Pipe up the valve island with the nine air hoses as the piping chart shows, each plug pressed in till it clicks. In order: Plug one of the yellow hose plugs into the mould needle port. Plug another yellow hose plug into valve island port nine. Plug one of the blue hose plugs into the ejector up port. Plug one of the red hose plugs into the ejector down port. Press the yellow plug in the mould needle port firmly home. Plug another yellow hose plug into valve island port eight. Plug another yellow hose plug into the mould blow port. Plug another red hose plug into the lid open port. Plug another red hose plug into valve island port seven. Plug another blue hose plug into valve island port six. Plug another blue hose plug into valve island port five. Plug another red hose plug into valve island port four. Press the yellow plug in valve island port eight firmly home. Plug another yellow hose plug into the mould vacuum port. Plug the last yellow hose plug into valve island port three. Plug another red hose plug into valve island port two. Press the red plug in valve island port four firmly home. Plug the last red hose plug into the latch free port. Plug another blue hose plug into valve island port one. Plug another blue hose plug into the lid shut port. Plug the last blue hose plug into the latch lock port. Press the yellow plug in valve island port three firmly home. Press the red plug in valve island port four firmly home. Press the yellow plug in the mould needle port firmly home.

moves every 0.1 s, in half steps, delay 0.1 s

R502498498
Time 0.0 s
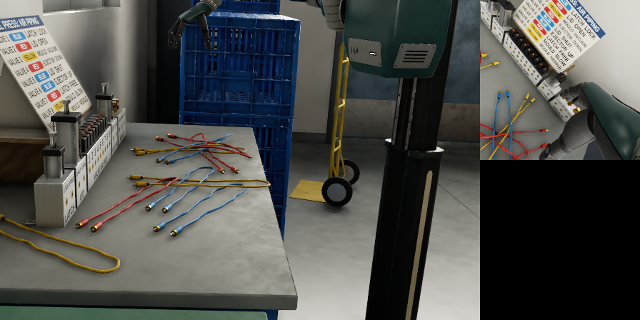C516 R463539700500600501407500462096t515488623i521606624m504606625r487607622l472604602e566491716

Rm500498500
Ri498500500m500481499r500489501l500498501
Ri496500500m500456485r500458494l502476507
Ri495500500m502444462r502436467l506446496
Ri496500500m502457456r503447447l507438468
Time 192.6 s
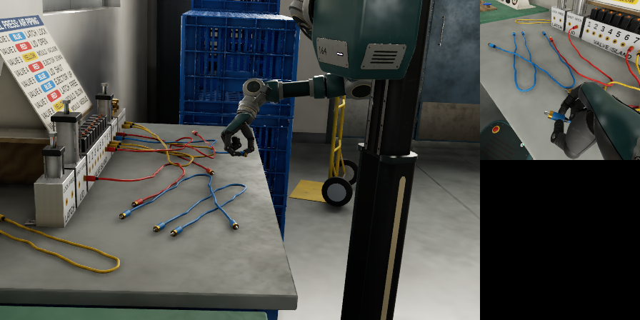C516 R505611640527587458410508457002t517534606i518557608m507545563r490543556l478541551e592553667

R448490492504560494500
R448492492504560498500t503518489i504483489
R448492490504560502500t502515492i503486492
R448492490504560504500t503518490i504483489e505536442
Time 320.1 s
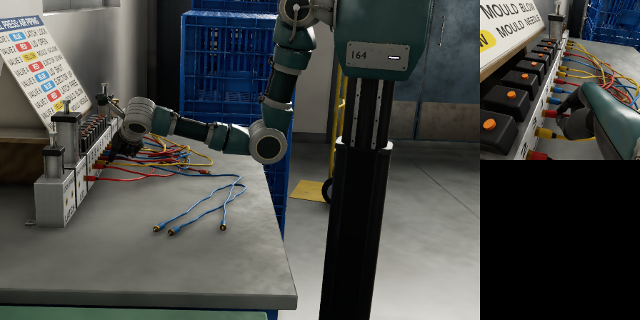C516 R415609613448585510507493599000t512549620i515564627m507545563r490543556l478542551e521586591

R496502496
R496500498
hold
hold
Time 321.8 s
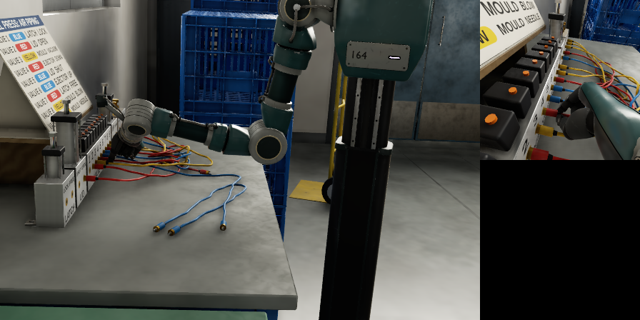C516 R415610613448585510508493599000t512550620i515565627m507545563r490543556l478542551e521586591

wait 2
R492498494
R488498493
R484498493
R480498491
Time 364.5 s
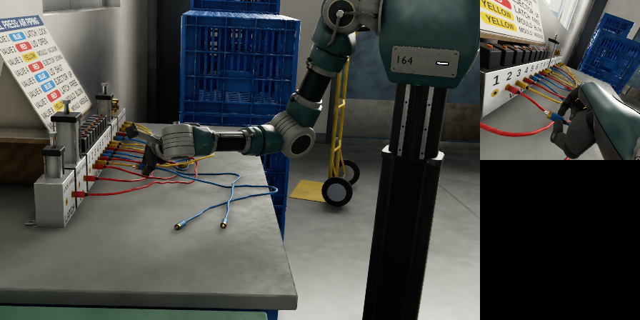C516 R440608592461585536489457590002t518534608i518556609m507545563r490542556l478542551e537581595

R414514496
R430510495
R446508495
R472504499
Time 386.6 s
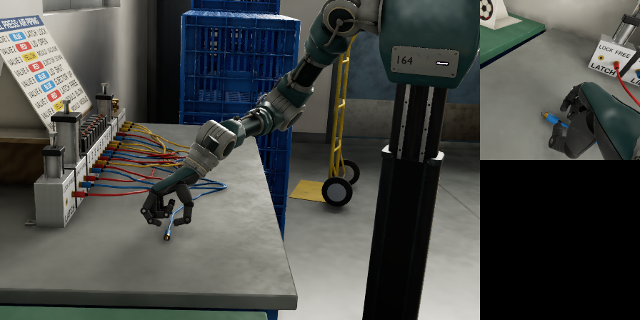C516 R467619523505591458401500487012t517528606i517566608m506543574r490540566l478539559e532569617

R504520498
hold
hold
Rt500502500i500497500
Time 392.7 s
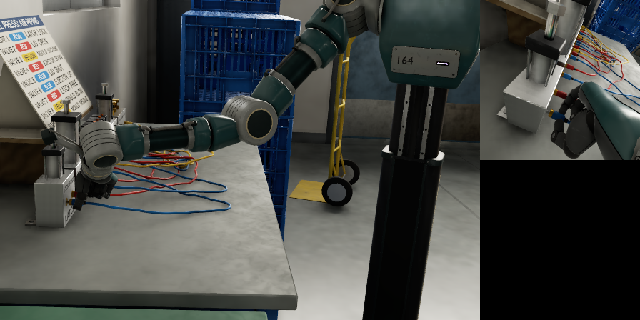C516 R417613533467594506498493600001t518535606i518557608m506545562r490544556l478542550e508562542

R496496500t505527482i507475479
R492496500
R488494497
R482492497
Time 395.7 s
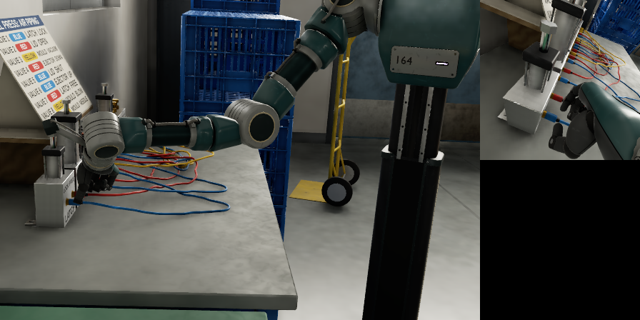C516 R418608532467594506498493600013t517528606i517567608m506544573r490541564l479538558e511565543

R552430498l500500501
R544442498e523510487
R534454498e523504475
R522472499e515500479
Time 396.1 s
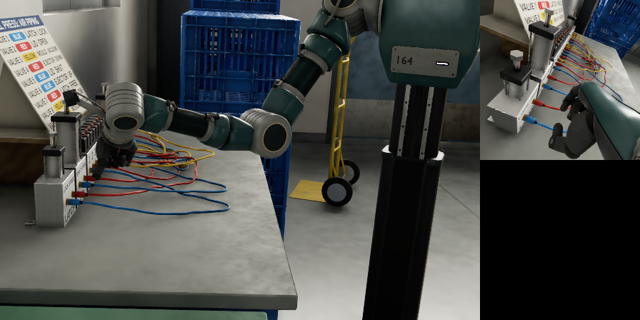C516 R429592532467594505498493600012t517528606i517567608m506543574r490541566l479539559e517569543

R510486500
hold
hold
hold
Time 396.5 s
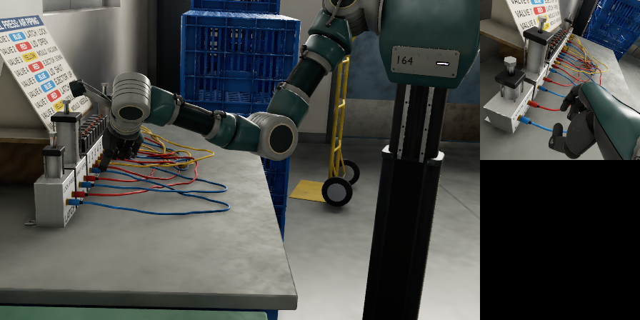C516 R432589532467594506498493600012t517528606i517567608m506543574r490541566l479539559e519570541

Rt501500501i500500501
Rt501494508i498507509
Rt501481517i497522517
Rt499468517i498530515
Rt498467509i500530506
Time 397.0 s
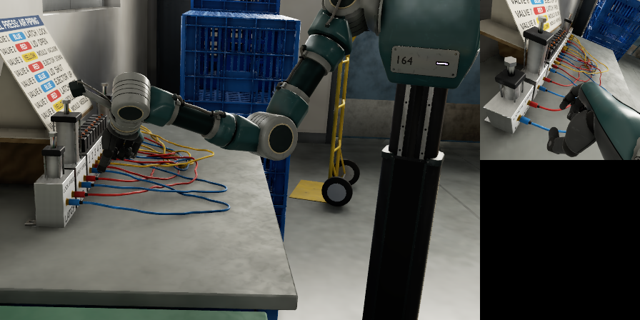C516 R432589532467594506498493600031t518517619i515581622m506543574r490541566l479539559e519570541

Ri501518499
Rt498490497
Rt499496499
hold
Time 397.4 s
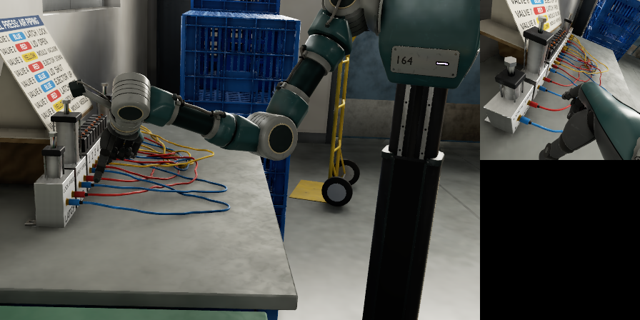C516 R432589532467594506498493600069t516489623i515603624m506543574r490541566l479539559e519570541

hold
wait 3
R501502530498500502500t500506502i500498501e512508503
R497504566498500506500t500512502i500493501e521520517
R493508602498498510500t500516501i500488500
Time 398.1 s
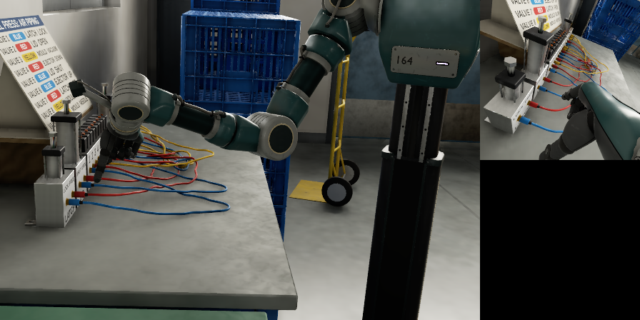C516 R431589533467594505498494600070t515488623i515603625m506543574r490541566l479539559e520570541

R490510622497498514500i500488500
R490512636497498516500t500508499i500490499
R489512642495500516500t500510500i500488500
R491510642495500516500t500514500i500487500
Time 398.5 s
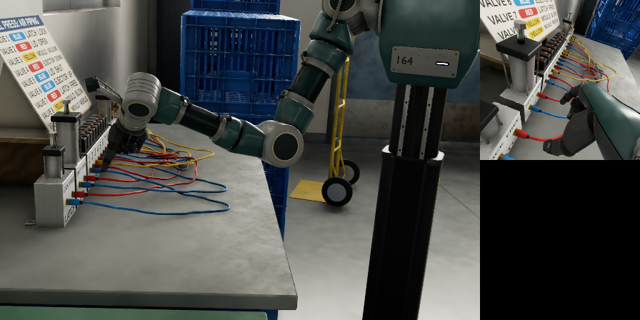C516 R429591556459591503497496600047t515504624i515589625m506543574r490541566l479539559e525577553

R491510642495500516500t500513500i500487500e520520587
R491512640497498516500t500510500i500488500e520516587
R489512640497498516500t500509500i500488500e518510581
R488514626497500514500t500508500i500490500e515506567
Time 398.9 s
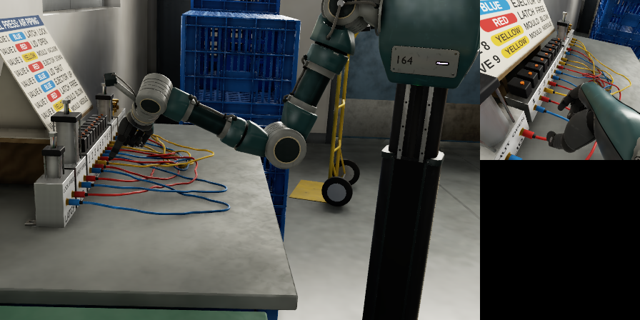C516 R427593584450587500496498600025t515519624i515573625m506543574r490541566l479539559e530582569

R489520608497500512500t500509500i500495500e509500557
R487534571t500504499i500495499r500500499e504498536
R486540539500500504500t501519494i503480493m500500498r500500498l500501498e499498520
R489530512t500502500i500499500m500500501r500499500l500501500
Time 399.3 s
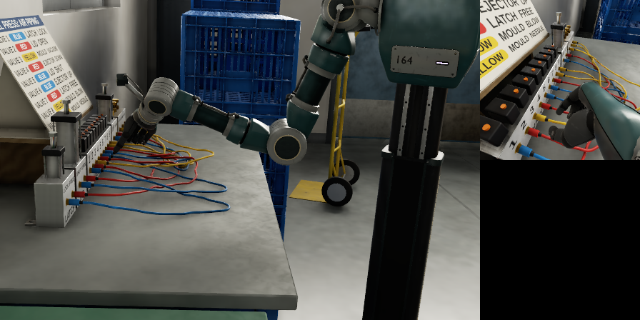C516 R424598605444583497496500600011t515528624i516564625m506543574r490541566l479539559e533582581

Rt501512497i502490497m500500499r500500499l500500499
Rt499492503i498511504m500500501r500500501l501500501
Rt499495502
hold
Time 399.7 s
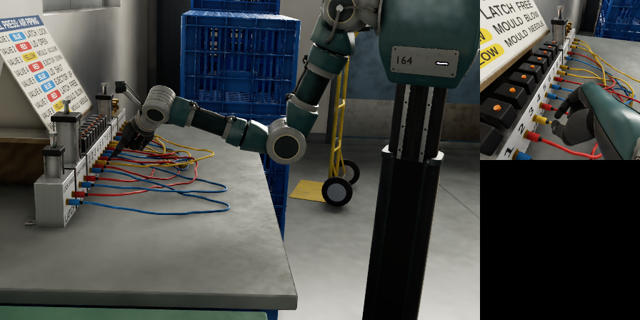C516 R422602607443582498496500600000t516537622i517555623m506543573r490540565l478539559e532582581

R500504500
R498512502t500499500
R496520502
R496526502
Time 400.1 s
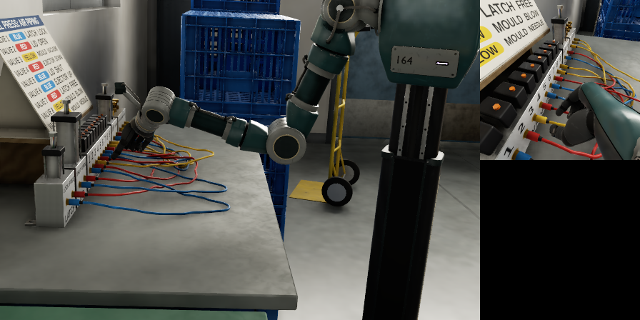C516 R421603607443582498496500600008t515530625i515563626m506543574r490540566l479539559e532582581

R498526502
R500524502
R502516500
hold
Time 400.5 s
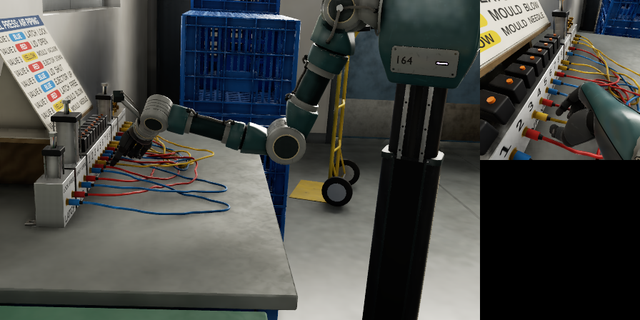C516 R420608607443582498496500600008t515530625i515563626m506543574r490540566l479539559e532582581

hold
hold
Rt500506500i500494500
hold
Ri501493500
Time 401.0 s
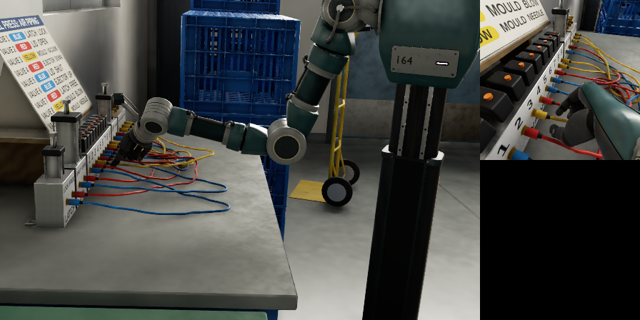C516 R421609607443582498496500600007t515531625i515562626m506543574r490540566l479539559e532582581

Rt500505500i501493500
Rt500505500i501493500
Rt500505500i501493499
Rt500507500i501492498
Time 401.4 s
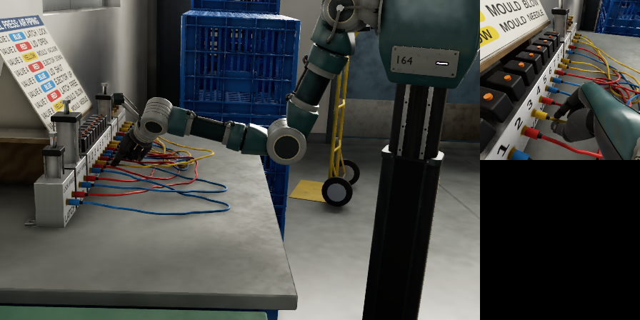C516 R421609607443582498496500600000t515536625i516555626m506543574r490540566l479539559e533582581

Rt500508499
Rt500507498i501493498
Rt501513495i502486495m500500498r500500498l500500499
Rt502519492i504479492m500500497r500500497l500500497
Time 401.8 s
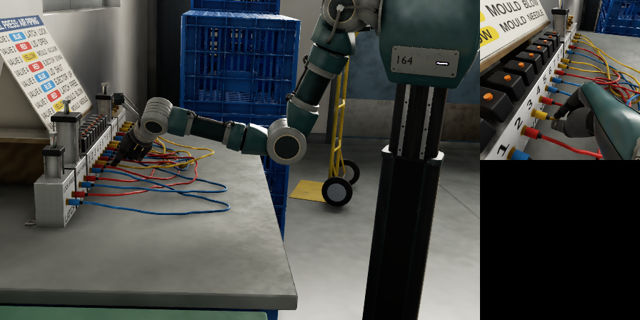C516 R421609607443582498496500600000t515538626i516555627m506543574r490540566l479539559e533582581

Rt502522491i504478491m500500497
Rm500500497r500500497
R504498500m500500497r500500497l501501498
R506498500m500500497l501501498
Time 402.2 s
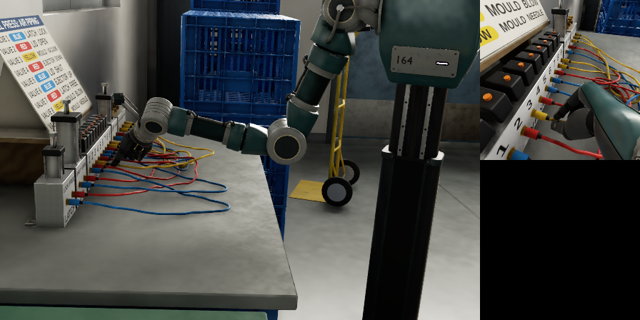C516 R421609607443582498496500600000t515537625i516553626m506543571r490540563l479539557e533582581

R508500500t502522492m500500497r500500497l500501498
Rm500500497r500500497l500500498
Rm500500497l500500498
Rm500500497r500501497l500500498
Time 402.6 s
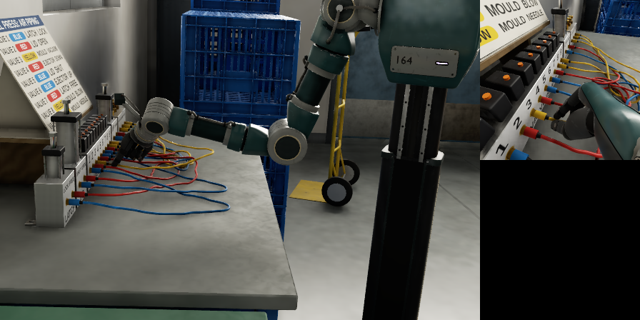C516 R421609607443582498496500600000t515538625i517554626m506543567r490540560l479540554e533583581

Rl500501498
Rm500501498
hold
R502498500t501515494i502485494m500500502r499500501l500500501
R498498500t500503498i500498498m500500506r500500504l501497503
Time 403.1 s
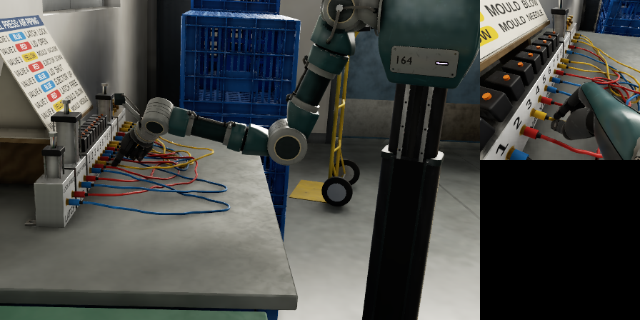C516 R421609607443582498496500600000t515538625i517554626m506544563r490541557l479541551e533583581

Rt500495499i499507499r500499508l500499504
Rt500493500i499508499m500500506l500499504
Rt500492500i499508499m500500503l500500503
Rt500496500i499504500m500500502r500500502
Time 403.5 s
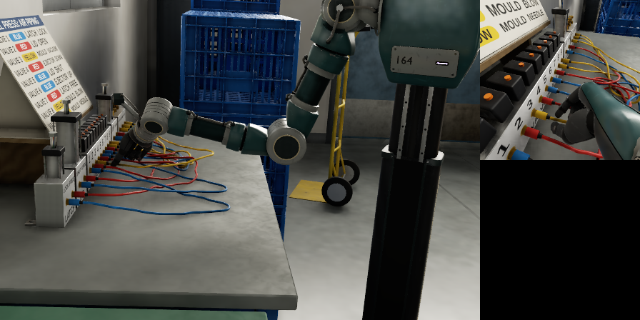C516 R421609607443582498496500600004t515533624i516560625m506544570r490540564l478540556e532582581

R496500500i500501500m500500502l500500502
R490500500t500501500r500500501
R486498499m500500502l500500502
R486498499m500500502
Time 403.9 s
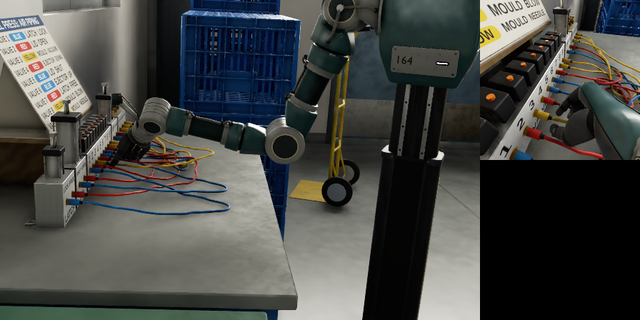C516 R419609607443582498496500600007t515531624i515562625m506544573r490540566l478539558e532582581

hold
hold
hold
R502498500t500503500i500498500
Rt500505500i500496500
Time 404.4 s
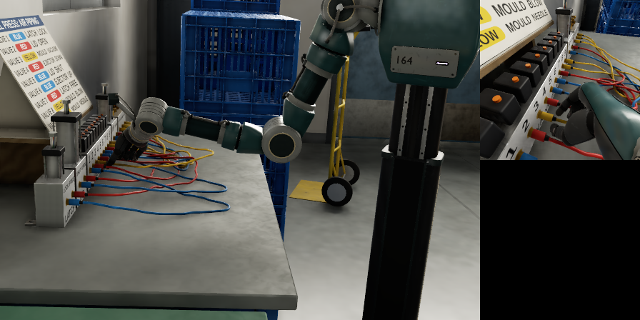C516 R417609607443582498496500600006t515532624i516562625m507544574r490540566l478539559e530581580

hold
Rt500505500i500496500
Rt500504500i500496500
Rt500505500i500496500
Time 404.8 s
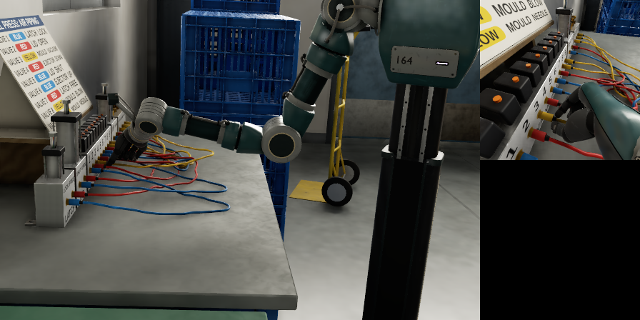C516 R417609607443582498496500600000t515537625i516558625m507544574r490540566l478539559e529581580

Rt500499500i500495500
Rt501510497i501490497m500500499r500500499
Rt502521492i503481492m500500497r500500497l501500497
Rt503529488i505474488
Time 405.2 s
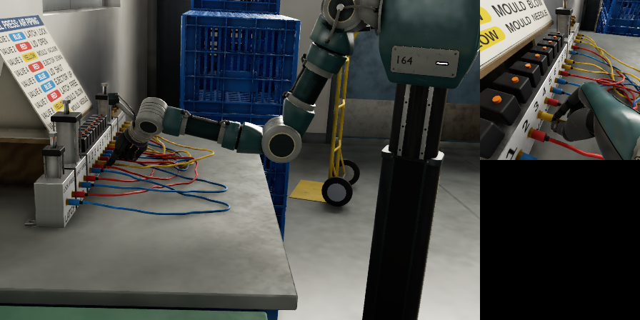C516 R417609607443582498496500600000t515537625i516555626m507544574r490540565l478539559e529581580

Ri505474488m500500497r500500497
Rt503528487i505474487m500500497r500500497l501500498
Rt503529487i505473486m500500497l500500498
Ri505472486m500500497r500500497l500500498
Rt503530486m500500497r500500497l500500498
R498498500m500500497l500501498
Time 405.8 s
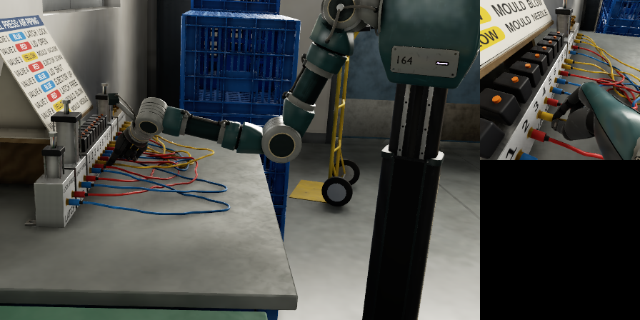C516 R417609607443582498496500600000t515539625i517556626m507544569r491540561l479539555e530581580

R496498500i505471485m500500497r499501498l500501498
R494498500m500500497r499501498
R494498500m500500497l500501498
R494498500t504530486m500501498r500501499
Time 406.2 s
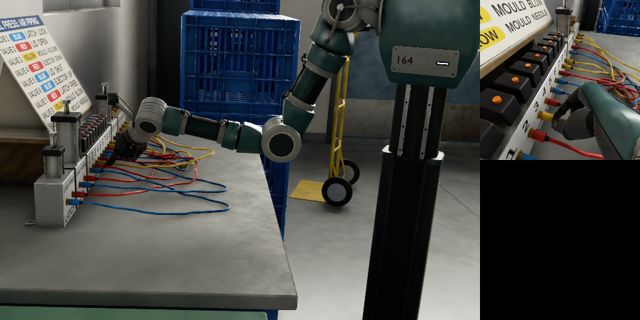C516 R417609607443582498496500600000t515539625i516556626m507544565r490541558l479540552e529581580

Rl500501499
Rr500502499
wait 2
R494498496
R494498494
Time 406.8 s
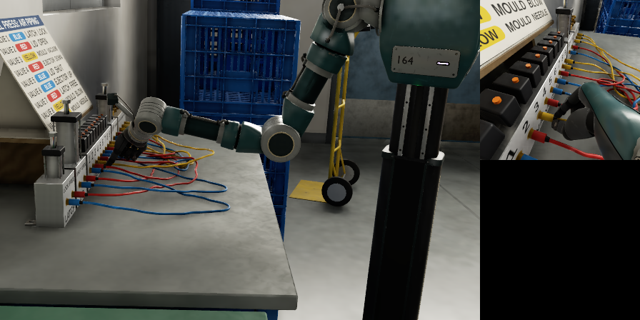C516 R417609607444583498496500600000t515539625i516556626m507545563r490543556l478542551e529581580

R494496492
hold
R494498494
R494498496
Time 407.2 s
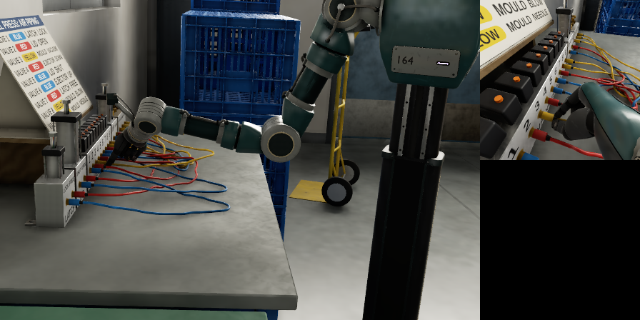C516 R417609607444583498496500600000t515539625i516556626m507545563r490543556l478542551e529581580

hold
hold
R492498496
R488498493
R486498493
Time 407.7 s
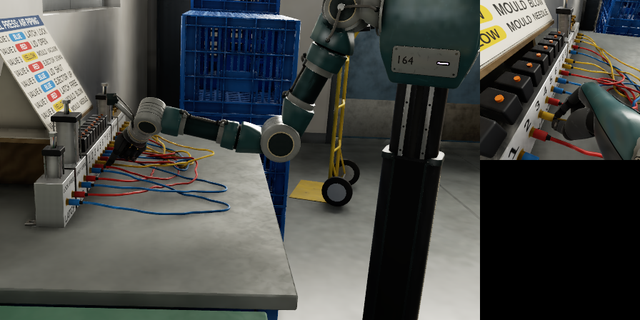C516 R417609607444583498497500600000t515539625i516556626m507545563r490543556l478542551e528581580

R486496493
R486496493
R486498493
hold
hold
